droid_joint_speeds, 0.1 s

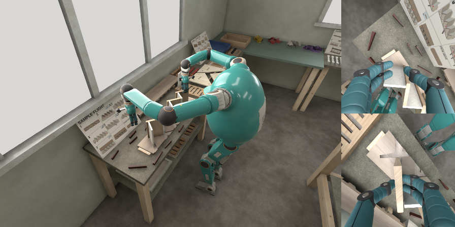R joints 87 50 -65 115 87 -92 -58, 401 -89 180, 0 2 -100, -77 63 1, 9, tips 0 -12 145, 12 14 146, -12 14 146. L joints 77 91 -59 88 -81 92 -20, 466 474 252, -1 1 -100, 80 -60 -1, 22, tips 0 20 145, 12 -19 146, -12 -19 146. Torso joints 465. Base. Camera -186 1093 1064, 39 -65 -65, -86 -51 -1

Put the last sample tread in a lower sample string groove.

[0.00, 0.00, 0.00, 0.00, 0.00, 0.00, 0.00, 1.00, 0.000, -0.071, 0.025, 0.000, 0.055, 0.015, 0.000, 0.055, 0.020, 0.00, 0.00, 0.00, 0.00, 0.00, 0.00, 0.00, 0.82, 0.000, 0.000, 0.000, 0.000, 0.000, 0.000, 0.000, 0.000, 0.000, 0.000, 0.000, 0.000, 0.00]
